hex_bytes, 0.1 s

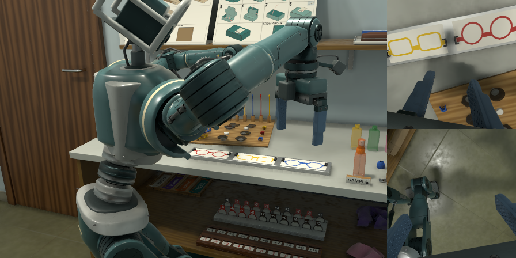R 215 278 802, 0 100 0, 42 0 -91, 110. L 134 390 1377, 0 100 0, -68 1 73, 44. Base. Camera 1365, -1 31 95, 100 5 0

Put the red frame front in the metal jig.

80080080080080080000078590F84F8007E778599D800800800
